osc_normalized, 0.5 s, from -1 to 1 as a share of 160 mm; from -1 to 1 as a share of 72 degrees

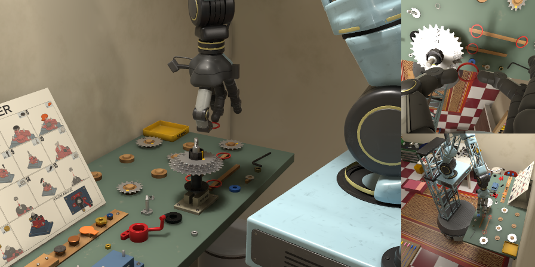R 538 -145 176, 2 -4 -100, 33 -94 4, 32, tips 0 -29 158, 30 111 167, 0 26 160, -30 112 167. Camera -206 791 618, 60 -72 -36, -77 -64 0

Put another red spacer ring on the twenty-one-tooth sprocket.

[-0.075, 0.385, -0.019, 0.002, 0.001, -0.498, 0.77, 0.000, 0.000, 0.000, 0.000, 0.000, 0.000, 0.000, 0.000, 0.000, 0.000, 0.000, 0.000]
